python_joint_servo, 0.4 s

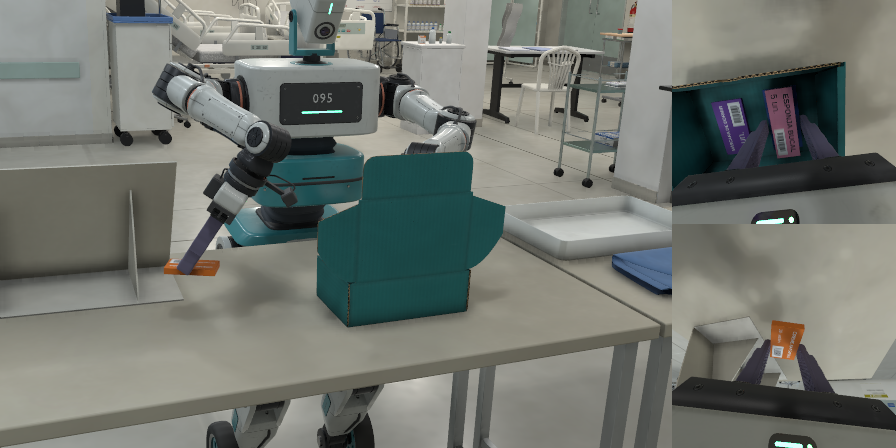R joints 106 26 -123 55 -85 102 -44, 551 -397 119, -22 -49 -85, 91 -41 0, 49. L joints 84 2 -84 46 -98 90 -135, 587 37 28, 0 0 -100, -1 100 0, 59. Torso joints 297. Base. Camera 1892 -666 607, -89 36 -29, 37 93 3
right.servo_j([1.853, 0.460, -2.152, 0.964, -1.485, 1.774, -0.766])
right.gripper.move(0.049)
left.servo_j([1.464, 0.033, -1.471, 0.809, -1.713, 1.569, -2.365])
left.gripper.move(0.059)
torso.move(0.297)
base.move(0.000, 0.000, 0.000)

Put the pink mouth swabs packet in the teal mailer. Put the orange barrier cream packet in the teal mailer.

right.servo_j([1.898, 0.486, -2.121, 1.113, -1.494, 1.737, -0.819])
right.gripper.move(0.041)
left.servo_j([1.479, 0.039, -1.465, 0.823, -1.706, 1.585, -2.357])
